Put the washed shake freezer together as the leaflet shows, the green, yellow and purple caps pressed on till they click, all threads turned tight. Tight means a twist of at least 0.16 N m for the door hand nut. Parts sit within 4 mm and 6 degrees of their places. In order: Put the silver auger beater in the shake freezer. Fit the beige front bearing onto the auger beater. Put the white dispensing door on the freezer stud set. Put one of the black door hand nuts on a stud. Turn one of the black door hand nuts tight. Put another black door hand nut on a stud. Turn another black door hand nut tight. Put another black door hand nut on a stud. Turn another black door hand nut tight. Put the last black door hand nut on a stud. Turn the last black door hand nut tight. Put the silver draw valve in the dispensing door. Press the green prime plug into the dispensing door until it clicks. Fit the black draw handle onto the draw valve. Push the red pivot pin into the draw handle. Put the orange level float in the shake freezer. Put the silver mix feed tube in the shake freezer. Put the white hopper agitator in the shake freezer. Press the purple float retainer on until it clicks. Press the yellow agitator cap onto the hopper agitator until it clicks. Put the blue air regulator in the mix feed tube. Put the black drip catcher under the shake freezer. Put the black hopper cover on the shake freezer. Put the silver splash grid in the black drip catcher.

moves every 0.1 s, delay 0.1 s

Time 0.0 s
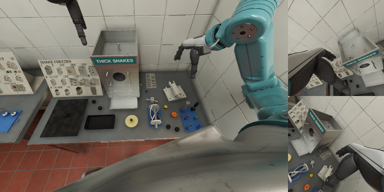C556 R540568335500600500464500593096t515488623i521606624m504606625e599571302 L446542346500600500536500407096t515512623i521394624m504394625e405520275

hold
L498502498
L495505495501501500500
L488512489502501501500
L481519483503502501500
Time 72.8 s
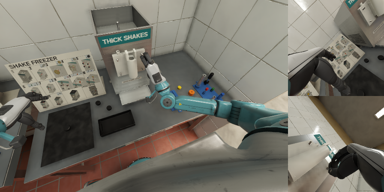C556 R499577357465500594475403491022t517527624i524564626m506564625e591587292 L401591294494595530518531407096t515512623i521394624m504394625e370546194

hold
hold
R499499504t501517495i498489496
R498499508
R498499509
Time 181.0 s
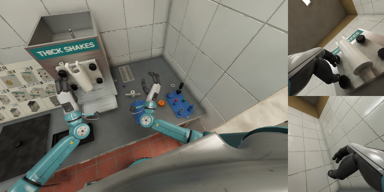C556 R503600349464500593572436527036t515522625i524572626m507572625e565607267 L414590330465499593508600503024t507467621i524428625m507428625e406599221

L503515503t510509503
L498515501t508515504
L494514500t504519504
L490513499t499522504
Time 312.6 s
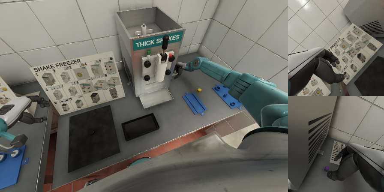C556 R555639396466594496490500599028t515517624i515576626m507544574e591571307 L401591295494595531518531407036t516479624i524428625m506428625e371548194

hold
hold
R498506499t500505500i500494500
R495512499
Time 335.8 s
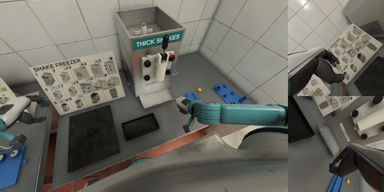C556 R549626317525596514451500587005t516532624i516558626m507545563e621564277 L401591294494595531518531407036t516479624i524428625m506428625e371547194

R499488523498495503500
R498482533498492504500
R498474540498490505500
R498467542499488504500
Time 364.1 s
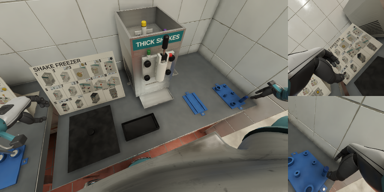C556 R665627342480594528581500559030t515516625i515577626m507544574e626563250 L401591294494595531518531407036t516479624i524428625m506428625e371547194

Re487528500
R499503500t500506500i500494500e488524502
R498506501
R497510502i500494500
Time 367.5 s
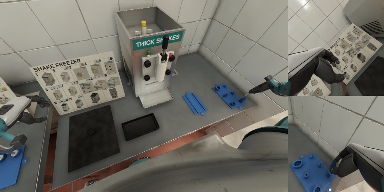C556 R655617346479594527578499563005t515532624i516559626m507544566e623570248 L401591294494595531518531407036t516479624i524428625m506428625e371547194

R459466508500490501500e503493495
R458467508500490501500
R457468507500490500500m500501498
R457468508500490500500
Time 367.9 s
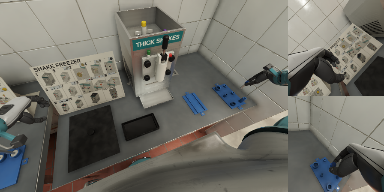C556 R637603349476594523568499573005t515532624i516559626m507544564e624567247 L401591294494595531518531407036t516479624i524428625m506428625e371548194

R457467508500490501500e504493508
R457467508500490501500e504493511
R457467508500490501500e504491514
R457468508500490501500e505488517
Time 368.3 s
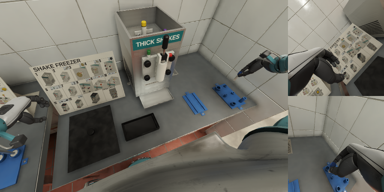C556 R618589352472594520557499582005t515532624i516559625m507545562e626563251 L401591294494595531518531407036t516479624i524428625m506428625e371547194

R458468508500490500500e505486520
R458468508500490500500e504484523
R458467508500490501500e503482525
R458468507500490501500e502480527
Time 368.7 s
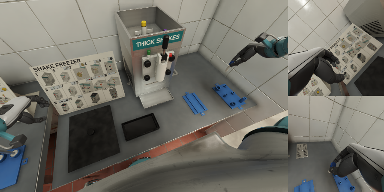C556 R600575355470594516544499590005t515532624i516559625m507545562e628556260 L401591294494595531518531407036t516479624i524428625m506428625e371548194

R457467507500491500500e502477527
R457467508500491500500e500474529
R457467508500490500500
R458468508500490501500
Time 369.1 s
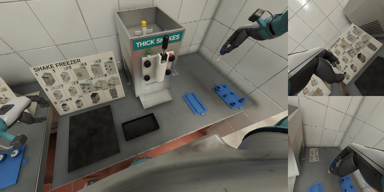C556 R581561358468594511531499595005t515532624i516559625m507545562e628545273 L401591294494595531518531407036t516479624i524428625m506428625e371548194

R458467508500490501500
R457467508500490500500
R457467507500491500500
R457468507500491501500
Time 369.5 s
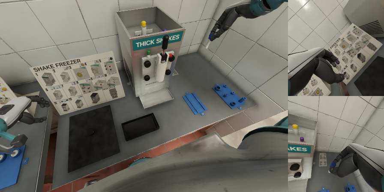C556 R563547361467594506518499598005t515532624i516559625m507545562e624529285 L401591294494595531518531407036t516479624i524428625m506428625e371548194

R457469508500490501500
R456469508501490500500t503515495
R454472508501490500500e476465521
R452477508500489501500e473467520
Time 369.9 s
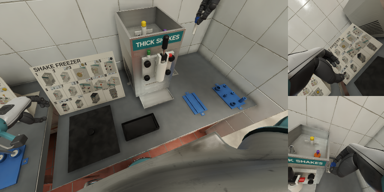C556 R544534363466594502503499600005t516532624i516559625m507545562e614514295 L401591294494595531518531407036t516479624i524428625m506428625e371548194

R450483509500488501500e471472520
R448490510500488500500
R448496510501489500500
R447503509501489501500
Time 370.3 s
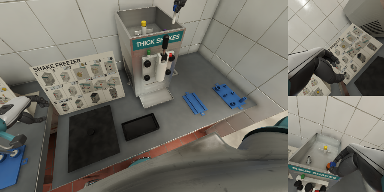C556 R522529367467594495486500599005t516532624i516559625m507545562e600503305 L401591294494595531518531407036t516479624i524428625m506428625e371547194

R448507509501488501500
R449509510501488501500e463494520
R453513509500490501500e466497517
R462518507500492500500
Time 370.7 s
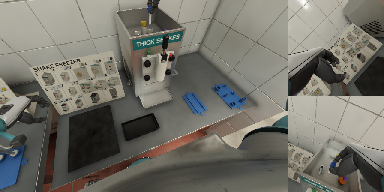C556 R500533371467594490469500595005t516532624i516559625m507545562e585501313 L401591294494595531518531407036t516479624i524428625m506428625e371548194

R475519505501494500500
R488516502
R497510501
R500504500
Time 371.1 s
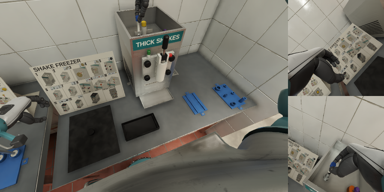C556 R493540372468594489464499593005t516532624i516559625m507545562e580503316 L401591294494595531518531407036t516479624i524428625m506428625e371548194

hold
hold
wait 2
R501504501499500500500
R502508503
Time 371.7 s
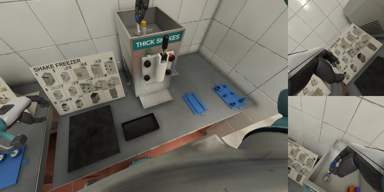C556 R493541372468594488464499593005t516532624i516559625m507545562e580504317 L401591294494595531518531407036t516479624i524428625m506428625e371548194

R502509503499499500500
R501508501
R500507500
R500506500
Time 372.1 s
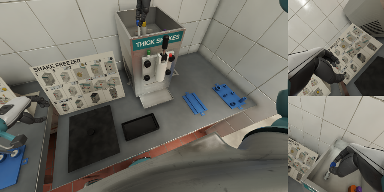C556 R494544373468594487463500593005t516532624i516559625m507545562e580506317 L401591294494595531518531407036t516479624i524428625m506428625e371548194

hold
hold
hold
R500504500
R500509500
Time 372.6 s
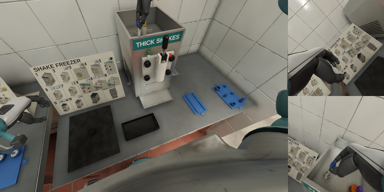C556 R494545373468594487463500593005t516532624i516559625m507545562e580506317 L401591294494595531518531407036t516479624i524428625m506428625e371548194

R500516500
R500519500e502505501
R500517500e502503500
R500510500
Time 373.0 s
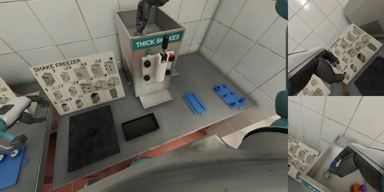C556 R494552373468594487463500593005t516532624i516559625m507545562e581508318 L401591294494595531518531407036t516479624i524428625m506428625e371547194

R500505500
hold
hold
Rt501512496i501489496
Rt500504499i500496499
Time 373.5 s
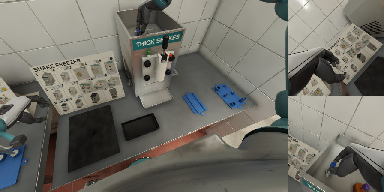C556 R494553373467594488464500593005t516532624i516559625m507545562e581508318 L401591294494595531518531407036t516479624i524428625m506428625e371547194

Rt500499500i500501500
Rt500499500i500501500
Rt500498500i500502500
Rt500498500i500502500
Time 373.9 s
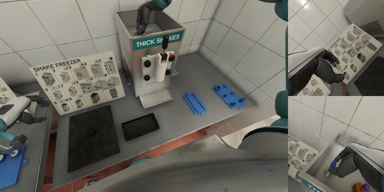C556 R494553373468594487464500593008t516530624i516561626m507545562e581508318 L401591294494595531518531407036t516479624i524428625m506428625e371547194

Rt500495500i500506500m500500502
hold
R500499500t499498500m500499507
Ri499502500
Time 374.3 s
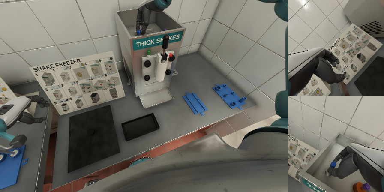C556 R494554373468594487463500593015t516526624i516566626m507545564e581508318 L401591294494595531518531407036t516479624i524428625m506428625e371547194

Rm499500506
hold
R500499500
R502495500m500500502
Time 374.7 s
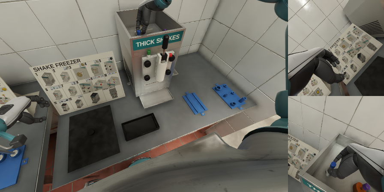C556 R494553373468594487463500593015t515526624i515568626m506544571e581508318 L401591294494595531518531407036t516479624i524428625m506428625e371547194

R504490500m500500502
R507481499
R512474498500501500500m500500502
R523472497503503499500
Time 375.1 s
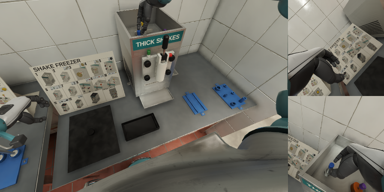C556 R496547372468594487464500593015t515526624i515568626m506544572e583507316 L401591294494595531518531407036t516479624i524428625m506428625e371547194

R534474496507505497500e524490484
R542479498510507496500m500499501e530492480
R544484500511507495500
R536490501509506496500
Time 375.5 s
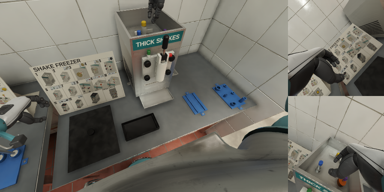C556 R511537372471596501471490595015t515526624i515568626m506544574e596504309 L401591294494595531518531407036t516479624i524428625m506428625e371548194

R524495501506505497500
R511498501503503498500
hold
R500500500
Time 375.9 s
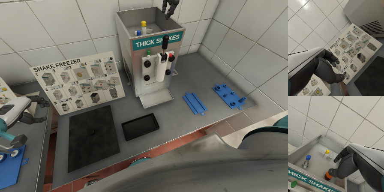C556 R520535373475596510476484596014t515526624i515568626m506543574e600505306 L401591294494595531518531407036t516479624i524428625m506428625e371548194

hold
hold
Re501508503
Re501517507
Re500523510
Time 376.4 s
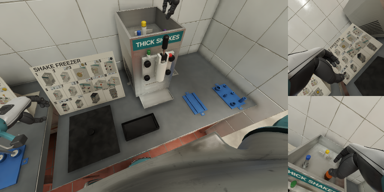C556 R520535373475596510476484596014t515526624i515568626m506543574e600508308 L401591294494595531518531407036t516479624i524428625m506428625e371547194

Re499523510
Re498521509
Re498521508
Re497520508
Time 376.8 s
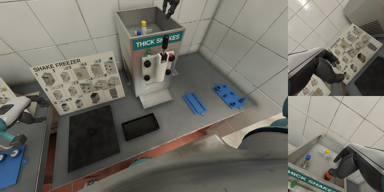C556 R520535373475596510476484596014t515526624i515568626m506543574e599518311 L401591294494595531518531407036t516479624i524428625m506428625e371548194

Re495520508 Le500500500
Re492521509
Re491522509
Re491522508
